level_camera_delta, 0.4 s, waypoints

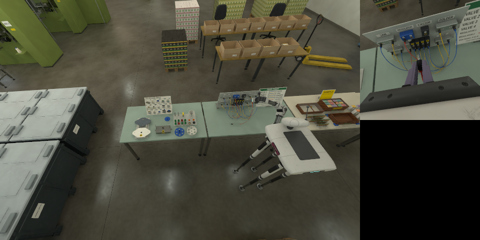R 898 1336 1267, -5 74 67, 100 1 7, 13. Base. Camera 1783, -3 81 59, 100 4 0

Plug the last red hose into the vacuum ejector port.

R500500500500500500488 B500500500
